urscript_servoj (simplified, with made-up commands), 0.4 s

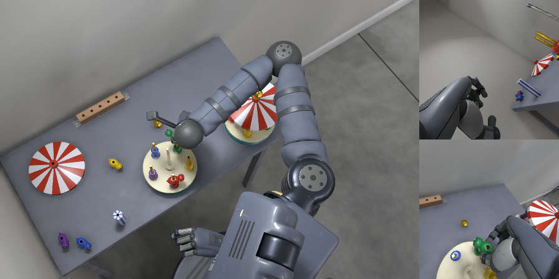R joints 90 48 -99 130 63 -100 158, 444 -190 966, 15 28 -95, 33 -92 -22, 10, tips 15 28 124, 15 62 125, 6 45 63, -10 43 56, -22 42 51. L joints -21 -2 -75 112 -115 -105 57, 240 44 931, 51 61 -60, -63 -21 -75, 25, tips 16 -19 107, 17 -75 107, 6 -43 74, -10 -40 66, -21 -39 59. Torso joints 710. Base. Camera 104 154 2216, 19 -30 -94, -77 -63 4
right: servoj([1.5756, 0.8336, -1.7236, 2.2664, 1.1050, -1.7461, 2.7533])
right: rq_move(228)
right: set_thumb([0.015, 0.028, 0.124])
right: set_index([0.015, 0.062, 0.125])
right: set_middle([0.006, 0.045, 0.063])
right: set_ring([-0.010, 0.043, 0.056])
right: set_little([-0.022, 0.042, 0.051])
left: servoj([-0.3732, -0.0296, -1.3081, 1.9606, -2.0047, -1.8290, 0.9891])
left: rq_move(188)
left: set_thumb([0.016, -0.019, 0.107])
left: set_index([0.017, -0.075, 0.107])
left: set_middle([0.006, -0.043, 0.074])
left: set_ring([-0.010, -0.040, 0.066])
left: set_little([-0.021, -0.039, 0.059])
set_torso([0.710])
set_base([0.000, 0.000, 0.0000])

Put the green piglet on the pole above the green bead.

right: servoj([1.5820, 0.8290, -1.7576, 2.2653, 1.0919, -1.7244, 2.7679])
right: rq_move(255)
right: set_thumb([0.017, 0.043, 0.119])
right: set_index([0.018, 0.047, 0.120])
right: set_ring([-0.011, 0.042, 0.056])
right: set_little([-0.021, 0.041, 0.052])
left: servoj([-0.3732, -0.0305, -1.3084, 1.9630, -2.0055, -1.8280, 0.9860])
left: rq_move(189)
left: set_thumb([0.016, -0.020, 0.107])
left: set_index([0.017, -0.074, 0.107])
left: set_middle([0.006, -0.044, 0.074])
set_torso([0.709])
